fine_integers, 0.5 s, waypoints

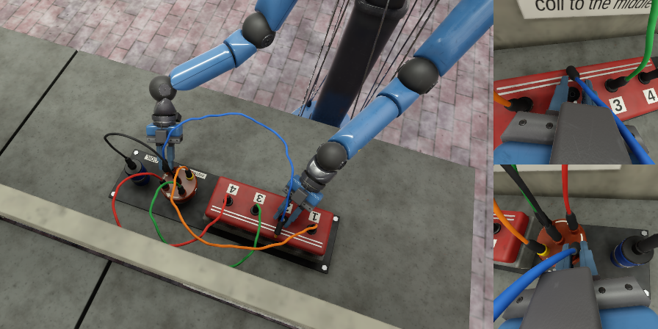R 623 -498 136, 72 21 -67, 27 -96 0, 17. L 675 -123 137, 69 -31 -66, -39 -92 2, 27. Base. Camera 929 -177 1007, -40 -10 -91, -30 95 3
62340,-49850,13637,-27392,-3782,-12253,1683,67471,-12258,13699,26530,-5272,11936,2654,0,0,0

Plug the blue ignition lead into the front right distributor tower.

62370,-49685,13075,-27421,-3785,-12130,13,66312,-11648,13779,26814,-5124,11924,2653,1,-17,1
